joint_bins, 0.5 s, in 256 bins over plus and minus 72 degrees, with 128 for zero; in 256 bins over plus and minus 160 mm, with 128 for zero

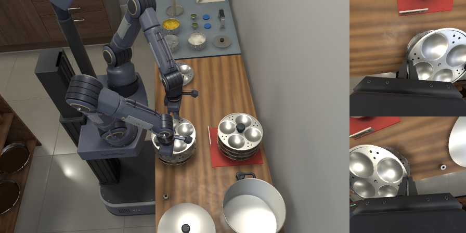R joints -16 2 -31 134 -23 42 12, 286 -284 144, 2 6 -100, -19 -98 -6, 5. L joints -44 42 7 105 -21 47 54, 321 -97 145, 0 -6 -100, -19 -98 6, 5. Torso joints 547. Base. Camera 364 -916 1276, -4 58 -81, 100 -4 -7

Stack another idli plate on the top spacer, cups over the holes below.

130 133 127 129 130 121 126 0 128 131 127 129 127 124 129 0 128 128 128 128
